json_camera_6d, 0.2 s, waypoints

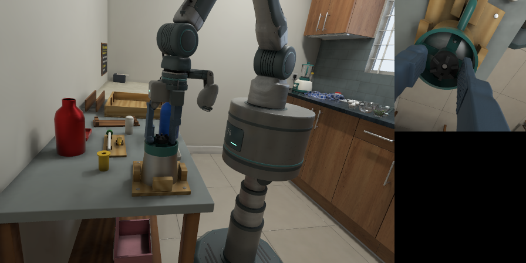R -74 18 635, -11 94 31, 93 -1 37, 45. Base. Camera 1171, 12 -94 -31
{"arm": {"position": [-0.074, 0.018, 0.635], "rotation": [-0.351, -0.329, 0.877, 0.930, -0.013, 0.367], "gripper": 0.045}, "base": [0.000, 0.000, 0.000]}

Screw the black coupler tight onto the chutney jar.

{"arm": {"position": [-0.086, 0.013, 0.646], "rotation": [-0.944, -0.200, 0.262, 0.310, -0.267, 0.913], "gripper": 0.045}, "base": [0.000, -0.001, 0.000]}
